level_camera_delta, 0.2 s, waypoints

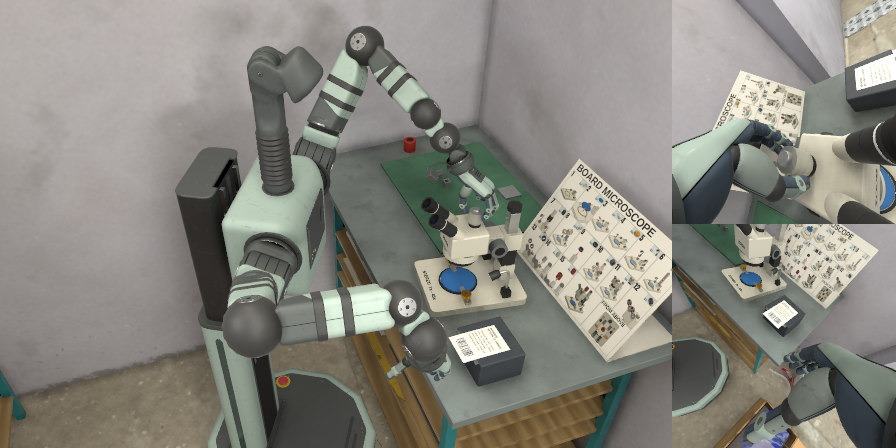R 104 955 722, -46 88 15, 82 36 44, 81, tips 13 -10 103, 18 89 104, 3 90 105, -11 90 102. L 299 964 1188, -1 100 1, -89 -2 45, 36, tips 13 -15 105, 20 -64 105, 5 -64 105, -8 -34 55. Base. Camera 1209, -2 64 77, 100 4 0

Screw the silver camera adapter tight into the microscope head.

R500500499t500500500i500500500m500500500r500500500 L500499499500445500500t500500500i500500500m500500500r500500500 B500500500
